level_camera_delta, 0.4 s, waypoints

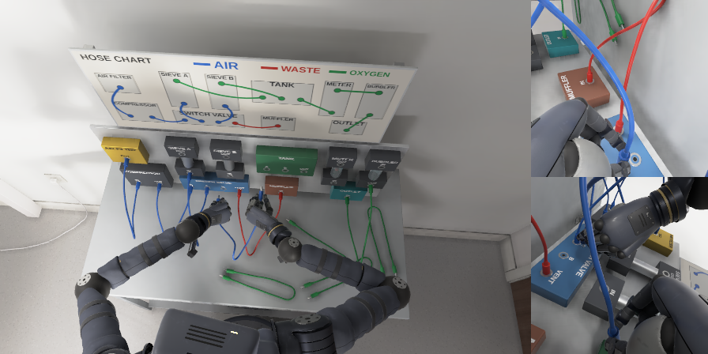R -23 1191 476, 7 28 96, -100 0 8, 2, tips 15 34 124, 16 56 126, 7 45 63, -10 43 56, -22 42 51. L -175 1309 494, -16 62 77, -98 -21 -4, 1, tips 10 -35 124, 16 -57 126, 7 -45 62, -10 -43 56, -22 -42 51. Base. Camera 1442, 0 91 42, 100 1 0

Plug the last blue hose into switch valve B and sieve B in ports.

R500500500500500500498t504528488i506470484m500500500r500499500l501500501 L502509506500500500499t503484495i503517494m500500500r500500500l501501500 B500500500
